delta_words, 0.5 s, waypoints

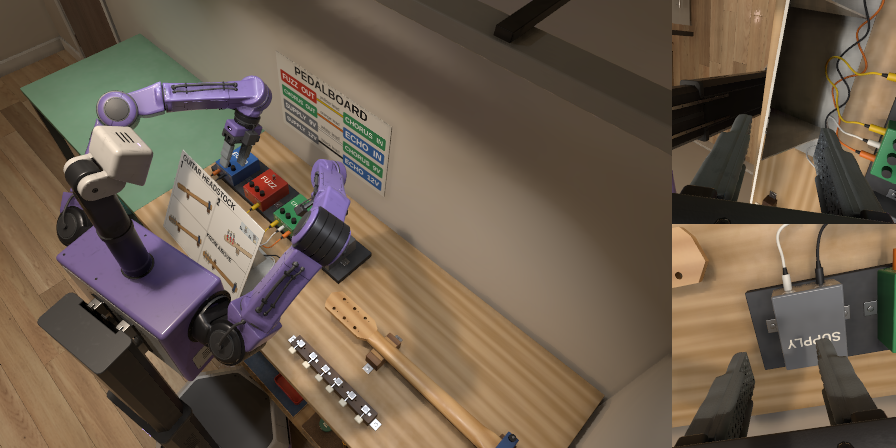R -24 1138 848, 0 100 1, -69 0 72, 50. L -297 1032 997, -38 87 -33, 64 50 59, 50. Base. Camera 2214, 0 80 60, 100 1 0

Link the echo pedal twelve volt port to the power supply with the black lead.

R left 16 near 31 L left 62 away 57 B500500500
